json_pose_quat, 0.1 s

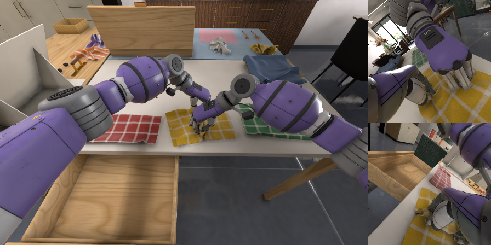R 505 -66 816, 0 2 -100, 0 100 2, 1, tips 15 42 122, 20 58 125, 4 58 125, -13 54 122. L 599 -65 822, 0 -2 -100, 0 100 -2, 0, tips 14 -49 121, 21 -55 125, 4 -52 123, -13 -50 122. Base. Head 0 50. Camera 179 0 1252, 64 0 -77, 0 -100 0
{"right": {"position": [0.505, -0.066, 0.816], "rotation": [0.000, 0.000, 1.000, 0.011], "gripper": 0.001, "thumb": [0.015, 0.042, 0.122], "index": [0.020, 0.058, 0.125], "middle": [0.004, 0.058, 0.125], "ring": [-0.013, 0.054, 0.122]}, "left": {"position": [0.599, -0.065, 0.822], "rotation": [0.000, 0.001, -1.000, 0.012], "gripper": 0.000, "thumb": [0.014, -0.049, 0.121], "index": [0.021, -0.055, 0.125], "middle": [0.004, -0.052, 0.123], "ring": [-0.013, -0.050, 0.122]}, "base": [0.000, 0.000, 0.000], "head": [-0.002, 0.872]}

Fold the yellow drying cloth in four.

{"right": {"position": [0.505, -0.066, 0.815], "rotation": [0.000, 0.000, 1.000, 0.010], "gripper": 0.000, "thumb": [0.016, 0.053, 0.118], "index": [0.020, 0.048, 0.122], "middle": [0.004, 0.053, 0.123], "ring": [-0.013, 0.053, 0.122]}, "left": {"position": [0.599, -0.065, 0.824], "rotation": [0.000, 0.001, -1.000, 0.010], "gripper": 0.003, "thumb": [0.015, -0.036, 0.124], "index": [0.021, -0.059, 0.125], "middle": [0.004, -0.059, 0.125], "ring": [-0.012, -0.058, 0.122]}, "head": [0.000, 0.869]}
